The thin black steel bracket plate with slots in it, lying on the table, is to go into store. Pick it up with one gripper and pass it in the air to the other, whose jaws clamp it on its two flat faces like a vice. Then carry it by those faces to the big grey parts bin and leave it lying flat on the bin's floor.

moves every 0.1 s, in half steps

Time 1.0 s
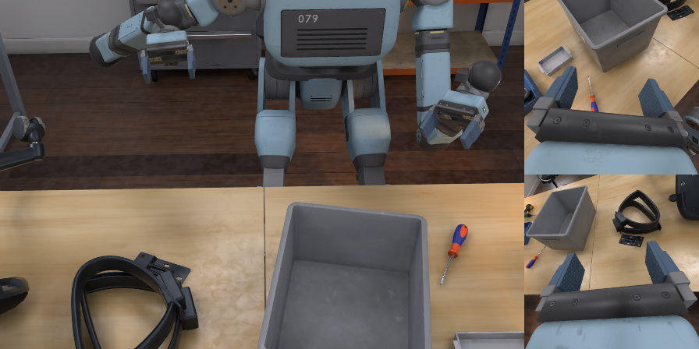C540 R440682558510537408401507492094e376719661 L595704524442544432434523571094e619766612

hold
R500500498
R498496492496502498500
R493490482492502495500
R488482471488504493500
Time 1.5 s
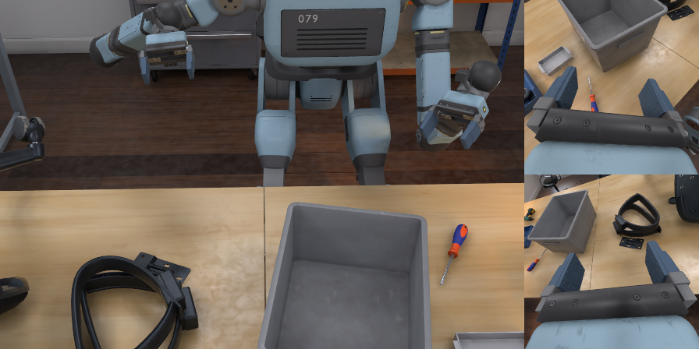C540 R439682557509535407401507493094e376720660 L595704524442544431434523571094e619766612

R485476459481504491500e501502486
R483472449475504490500e505506482
R480468441471504486500e507510478
R478462435467504486500e508510471
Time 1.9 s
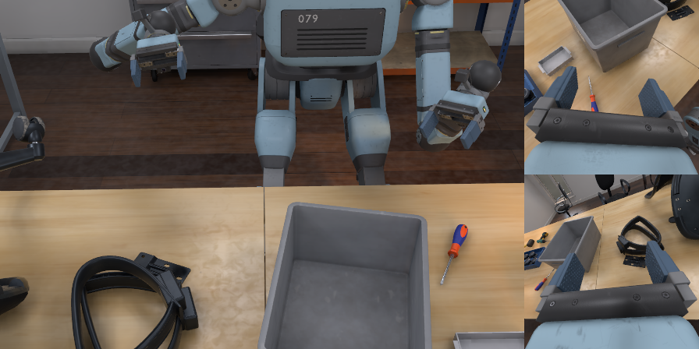C540 R435675545509516402401516494094e377721656 L595704524442544431433523571094e619766612

R480460431463502488500e508510467
R485462429459498493500e510510463
R491464428460494495500e509510459
R502468430460488499500e511508455
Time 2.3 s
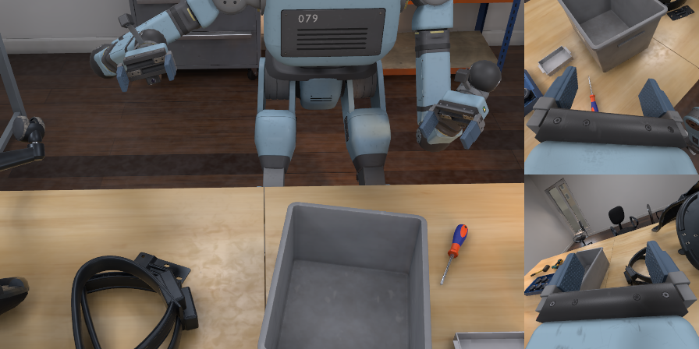C540 R432667529510487401403520488094e379722647 L595704524442545431433523571094e619766612

R514476431462482504500e511504453
R528490434465476512500e513500449
R544506437469470518500e513498449
R558522438478466525500e514492443
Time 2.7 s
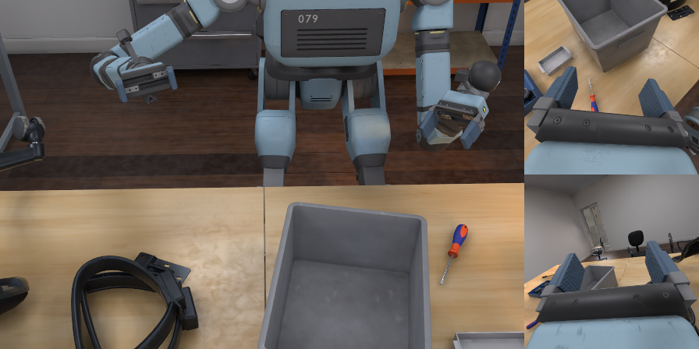C540 R438664514529463412406506467094e381722636 L595704524442545431433523571094e619766612

R566542442486462533500e514488443
R573566445495458540500e514484443
R573590447505456548500e512478443
R563610452515458551500e513472445
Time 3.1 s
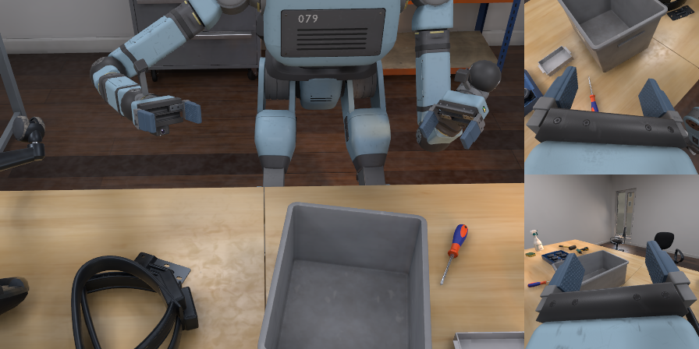C540 R453678502564473428423478440094e385719623 L595704524442545431433523571094e619766612

R548626459526462557500e511468449
R528636466534468560500e511464449
R504640472540474562500e511462453
R481636477544482561500e511460455
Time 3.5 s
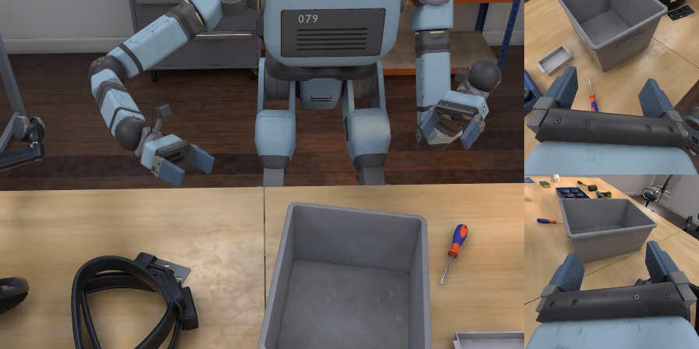C540 R460707494582521446454468417094e388712612 L595704524442545431433523571094e619766612

R457626485546490561500e509460459
R437610492546496561500e510462463
R424592497544502557500
R416574499539508554500
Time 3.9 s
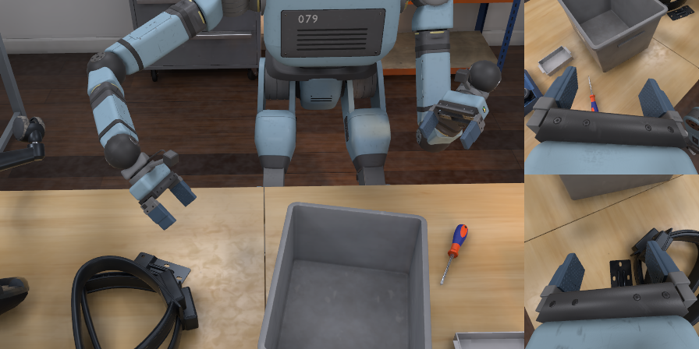C540 R447732492562570466469482407094e390704604 L595704524442545431433523571094e619766612

R414556503535510550500
R418538507531512544500
R428524507524512537500
R440516506518510529500
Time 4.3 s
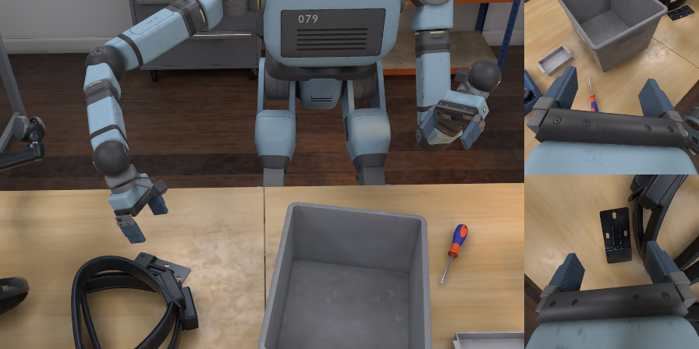C540 R431741493535591480466492406094e392698599 L595704524442544431433523571094e619766612

R456510505513508521500
R474504504509506513500
R490500503
R498500500
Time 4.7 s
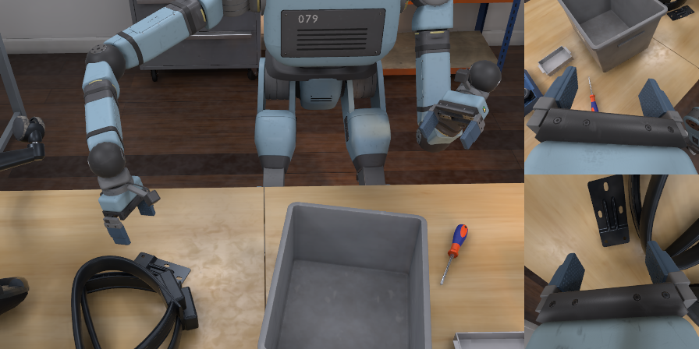C540 R422743494521597487461496408094e392696598 L595704524442544431434523571094e619766612

R500500500
hold
R500500500500500500496
R500508500
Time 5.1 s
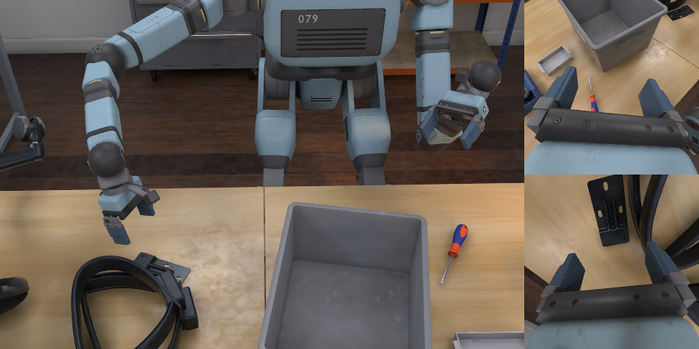C540 R422743494521597487461496408090e392696598 L595704524442544431434523571094e619766612

R498520498500500500492
R496538496
R498558496500498500500
R500572496
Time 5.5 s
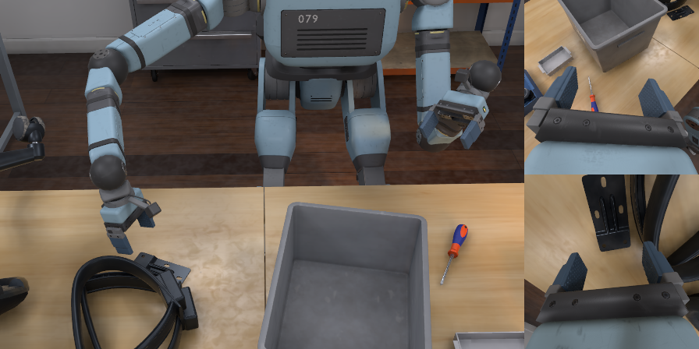C540 R422753493521597487462496407085e393699597 L595704524442544431434523571094e619766612

R502576496
R504572496
R504566498
R504552498
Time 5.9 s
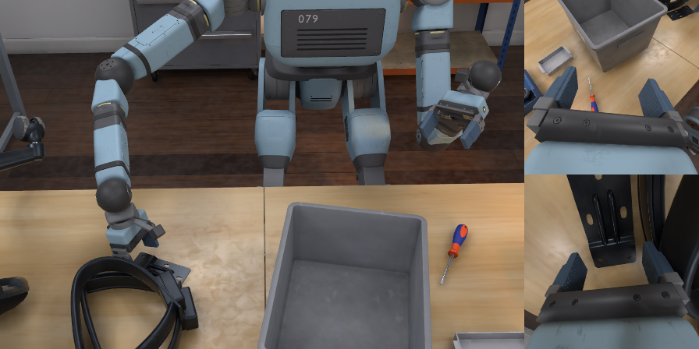C540 R422768492521597487462496408085e397705596 L595704524442544431434523571094e619766612

R504536498
R502520500502500500500
R506510502506500498500
R508504499508500498500
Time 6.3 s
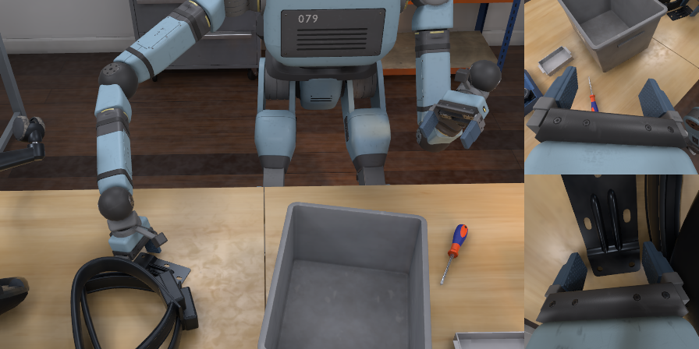C540 R423772492522597490462499407085e399708594 L595704524442544431434523571094e619766612

hold
hold
hold
R500502500500500500460
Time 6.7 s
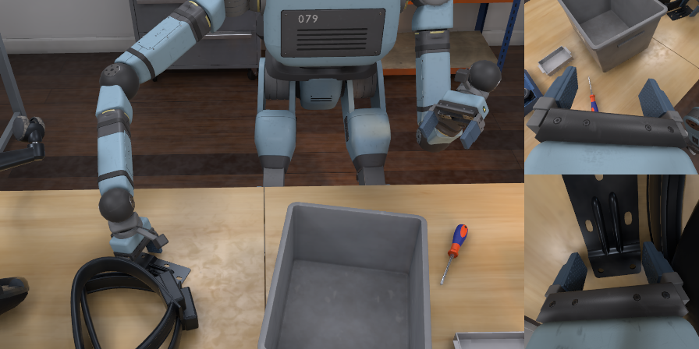C540 R424772492522597491462500407085e400708593 L595704524442544431434523571094e619766612

R500502500500500500460
R500502500500500500460
R500502498500500500490
R500502498500500500490
R500502500500500498490
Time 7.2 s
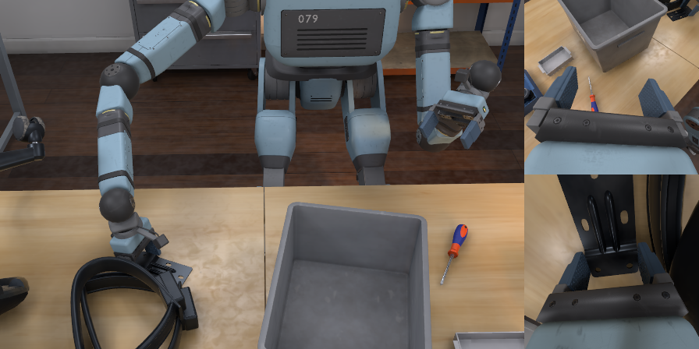C540 R424772492522597491462500407072e400708593 L595704524442544431434523571094e619766612

hold
hold
R500502500500500500500
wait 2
R500494502
R500486504 L498500500
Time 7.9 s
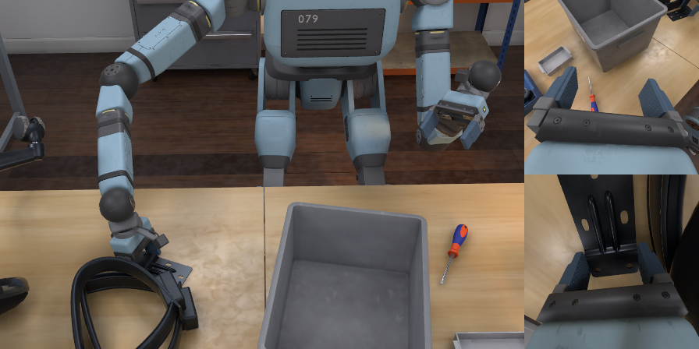C540 R424772492522597491462500407072e400707594 L595704524442544431434523571094e619766612

R502470504 L492498499498502498500
R504456506 L482498495496504494495
R504440508 L463498488491506491500
R505428510 L447498483487510487490
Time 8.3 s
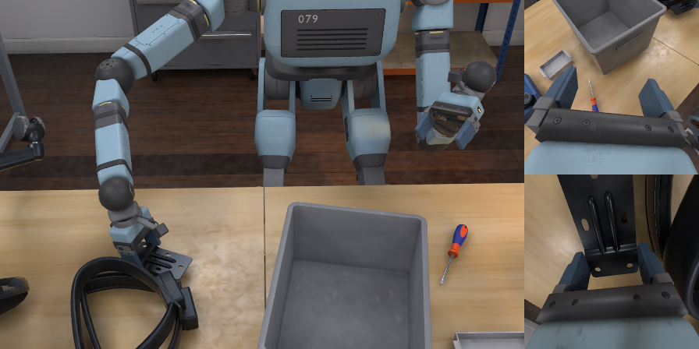C540 R424763494522597491462500407072e397704595 L591704522442544431437528572091e618766611

R506420508500502498500 L433496480483514481500
R514418507502502498500 L425496479481516479494
R528422504506504498500 L418496477481516477500
R544428503510506497500 L416494475481516477495
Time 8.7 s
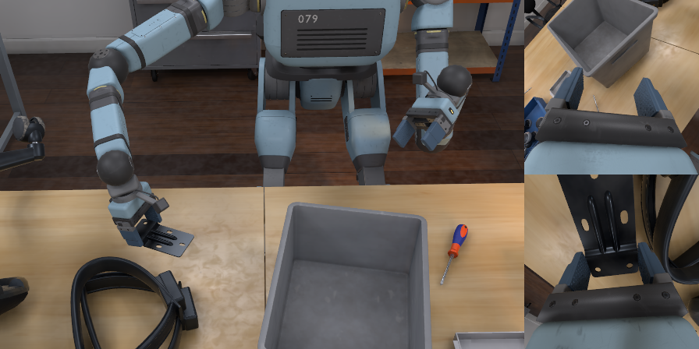C540 R428746495523597492460502408072e394698596 L574703517441544432451548573078e616763606

R560438500512508495500 L418496475481516477500e494478470
R572444499514510493500 L418496475481518477495
R578450499518512493500 L418496475481518479500
R582450499518512493500 L416496475481516479494
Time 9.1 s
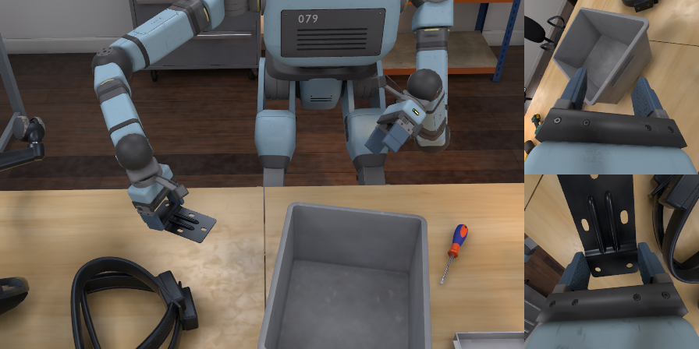C540 R441734495526597500455512412072e399694590 L558702512441545433468563570068e613758600

R582452499518512493500 L418496475481516477500
R584450499518512493500 L418494477481518477495
R584450497518512493500 L418494475481518477500e484466465
R582448497516512495500 L416496475479516477495e482464463
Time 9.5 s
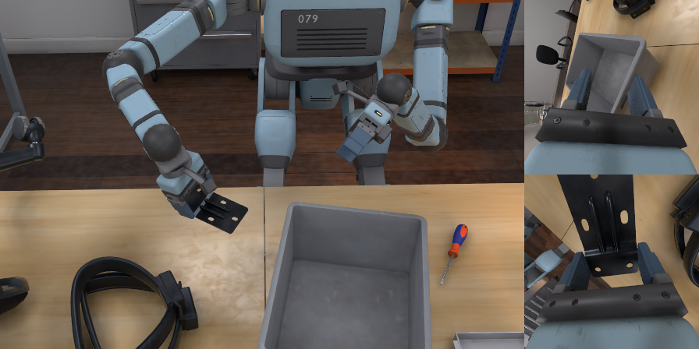C540 R459724495531595511448526419072e409691581 L539701507440545434489577563057e609751592

R582450499518512495500 L416496475479516479500e478462465
R582450499518512493500 L418494477481516479495
R576454497516512493500 L427494479483516479500
R568458498514510493500 L433496480485514481500
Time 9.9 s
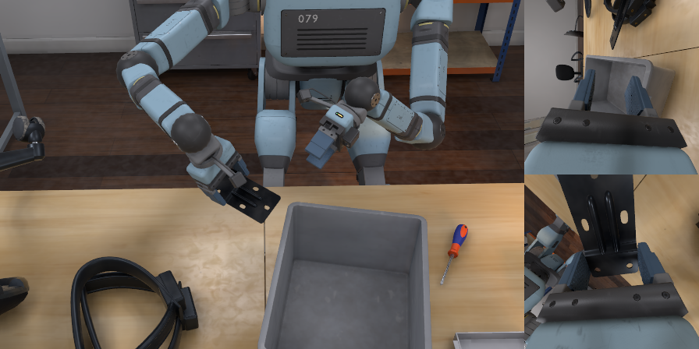C540 R479712494537591521441540430072e419688573 L519700501439545435513587548047e603742585

R554466499510508495500 L447498483487510487500
R538476500508506498500 L461498488491508491500
R520486501 L482498493496504494500
L494498498498502498497
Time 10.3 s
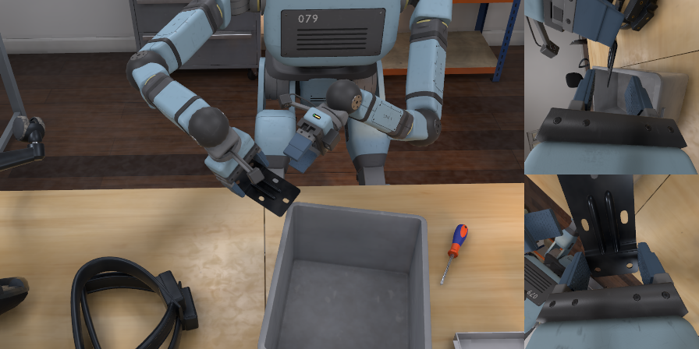C540 R488706494539588525439545435072e425686570 L510700498439546435523588541047e599737581

L500500502500500500497
hold
hold
hold
L496502496
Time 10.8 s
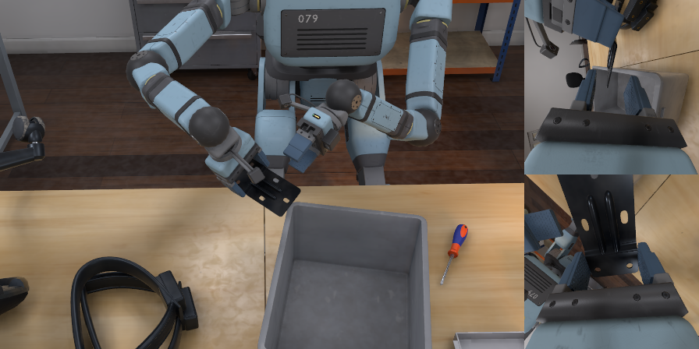C540 R488706494539588525439545435072e425686570 L510700498439546435523588541044e599737581

L491506491500500500493
L483512483
L476516475500500502493
L474520472
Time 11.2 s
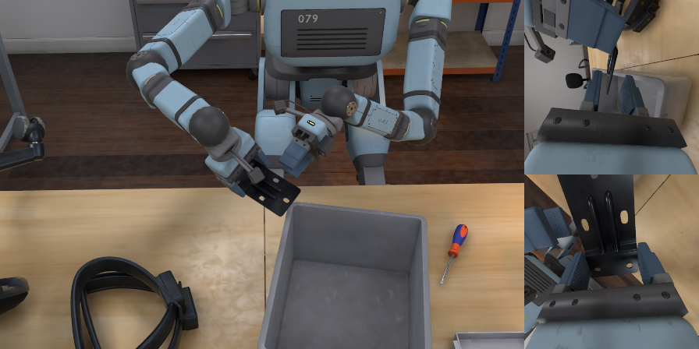C540 R488706494539588525439545435072e425686570 L507703494439546435522588541030e596736581

L474522470500500500496e486484493
L476518475
L483512481
L489506491
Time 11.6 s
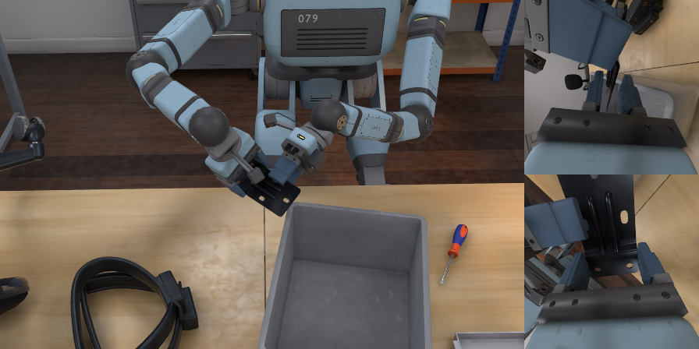C540 R488706494539588525439545435072e425686570 L501707488439546435522588541026e593733580

hold
hold
L500500500500500500474
L500500500
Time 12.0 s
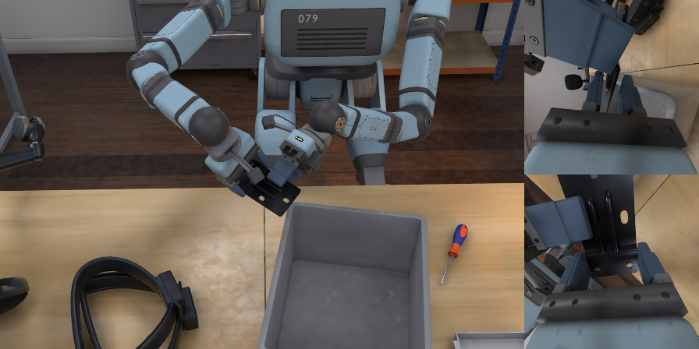C540 R488706494539588525439545435072e425686570 L501707488439546435522588541026e592733580

hold
hold
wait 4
R502500500500500500522
hold
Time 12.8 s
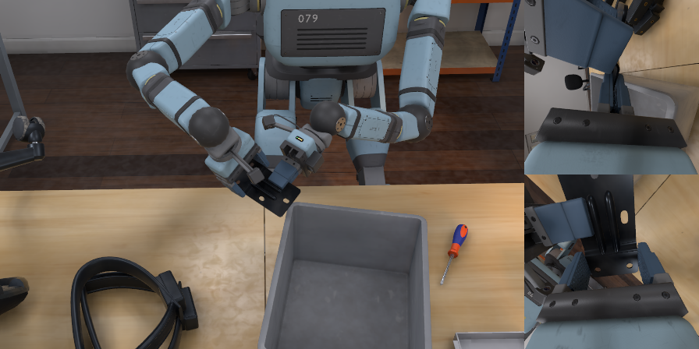C540 R488706494540588525439546435072e425686570 L501707488439546435522588541003e592733580

hold
hold
hold
hold
R496494500
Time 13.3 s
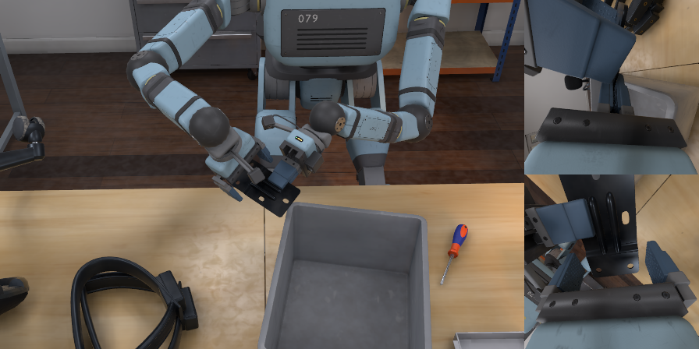C540 R488706494540588525439546435094e425686570 L501707488439546435523588542003e592733580

R492486497
R486474495 L506498498500500500500
R478464497 L518500493504500496500
R470462506 L535502484507502492500
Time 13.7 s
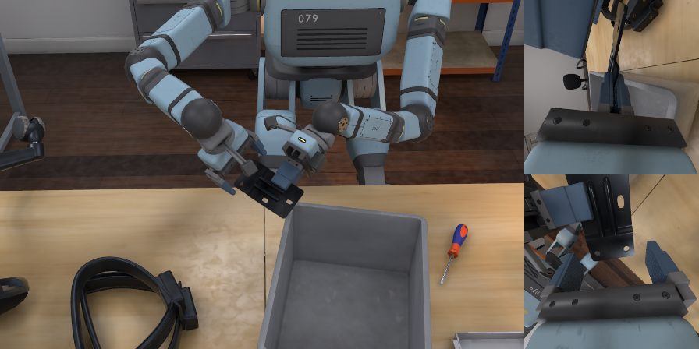C540 R485701493540588525439546435094e425683570 L503707487440548436524587543003e593732579

R463470518 L551506475513504487500
R460480529 L570508468517504481500
R460488537 L584506461520504475500
R464492536 L593508456522504473500
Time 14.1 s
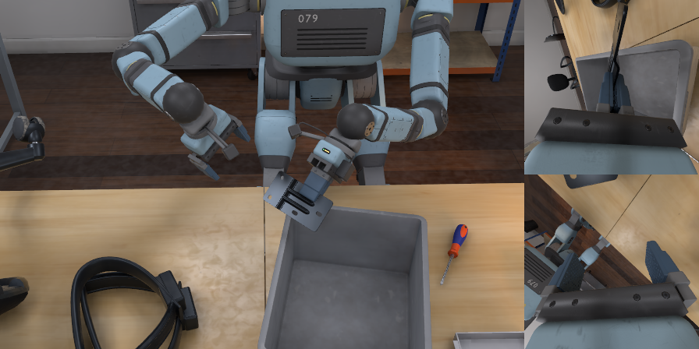C540 R476696500540589525439545435094e416682575 L520709479448566446540575553003e600725574

R470494530 L595508456524504472500e538442468
R481496519 L595510456524504474500e534438468
L595508456522504475500
L588516460520504475500
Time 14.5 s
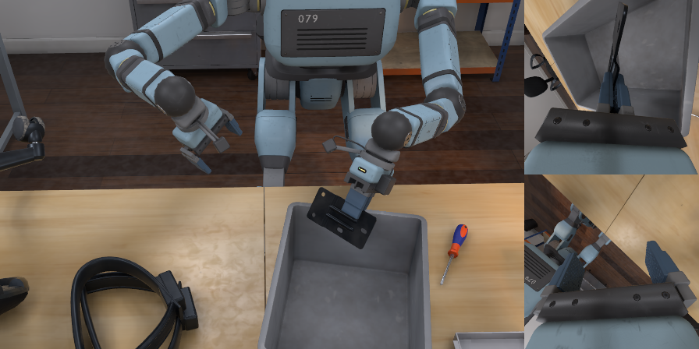C540 R472695504540588525439545435094e411683578 L538711470460582460553557563003e607712567

R500500500 L574528467519504477500
L555548475517502481500
L535566482513502485500
L521582489509502487500
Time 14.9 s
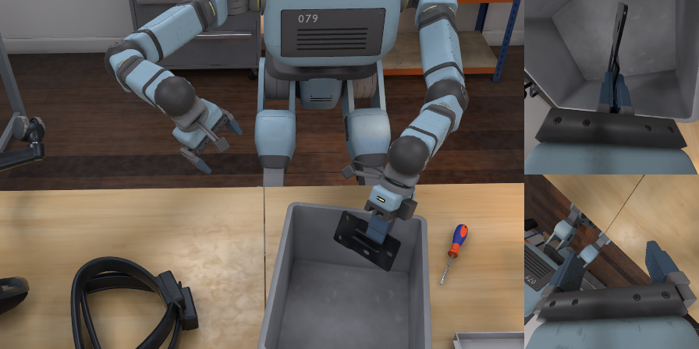C540 R472695504540588525439546435094e411683578 L552724464473592473563538568003e606705564

L512590493507502492500
L506594496507502492500
L504594498505500492500
L504588498506500494500
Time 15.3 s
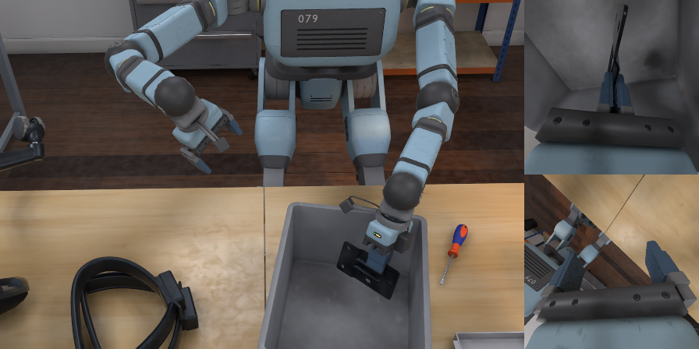C540 R472695504540588525439546435094e411683578 L553745463479595478566530569003e602707566

L504578498506502494500
L504560498
L502544500502500498500
L502530500
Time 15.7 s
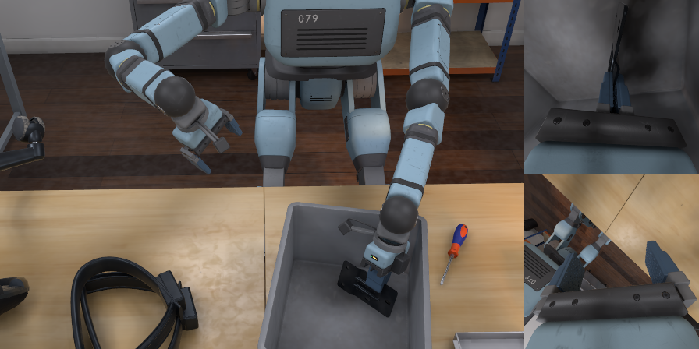C540 R472695504540588525439546435094e411683578 L554758463481596481567527569003e595705566

L500516498
L502508498
hold
hold
hold
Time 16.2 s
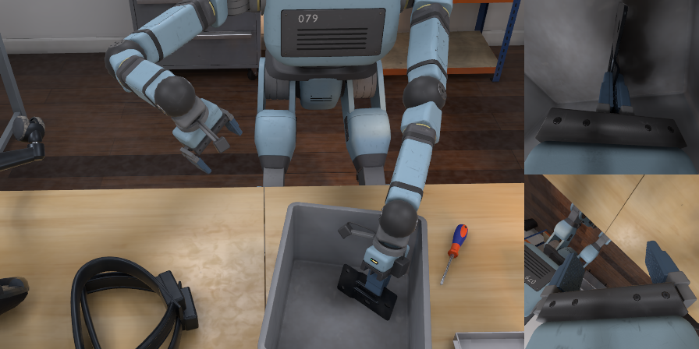C540 R472695504540588525439546435094e411683578 L554760462481596481567527569003e593703566

L500502500500500500513
hold
hold
hold
hold
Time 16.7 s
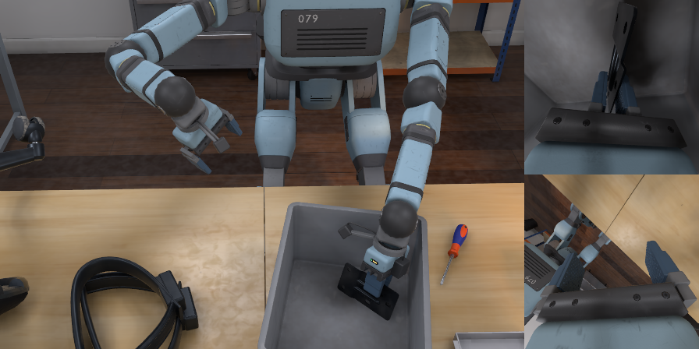C540 R472695504540588525439546435094e411683578 L554760462481596481567527569016e593703566

hold
L500498500500500500530
hold
hold
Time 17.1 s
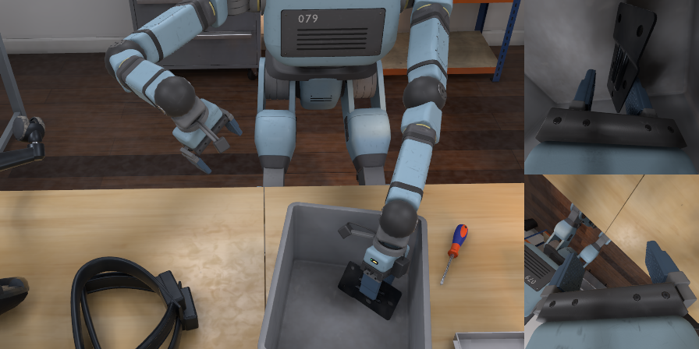C540 R472695504540588525439546435094e411683578 L554760462481596481567527569046e593703566

hold
L500500500500500500526
hold
hold
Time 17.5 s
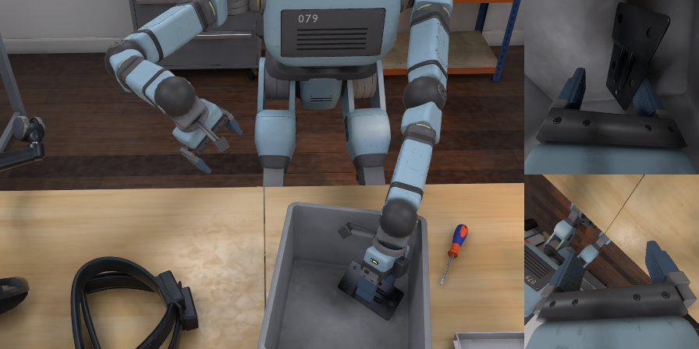C540 R472695504540588525439546435094e411683578 L554760462481596481567527569072e593704566

hold
L498500500500500500522
hold
L500500500
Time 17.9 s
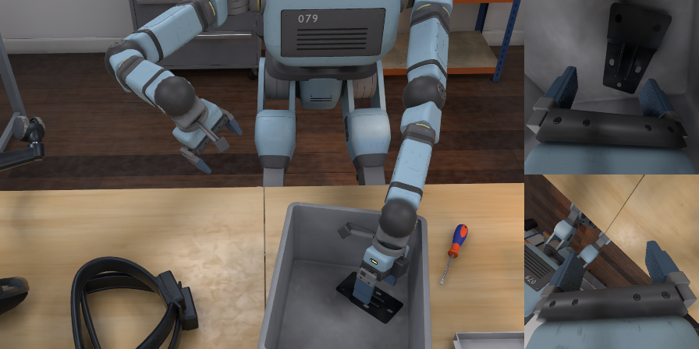C540 R472695504540588525439546435094e411683578 L554760462481596481567527569094e593703566

hold
L502496502
L502488502
L502484502
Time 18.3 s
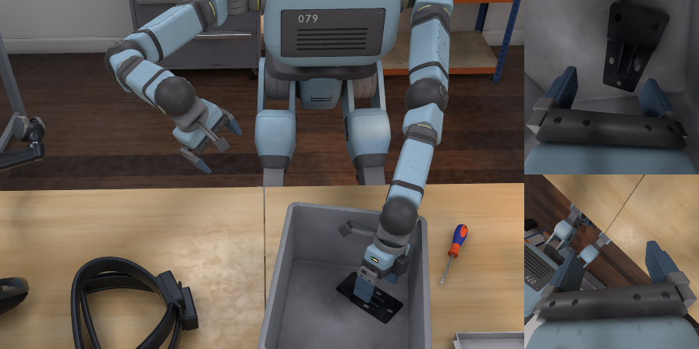C540 R472695504540588525439546435094e411683578 L554759463481596481567527569094e595705566

L502486504
L502486504
L502482502
L502466500
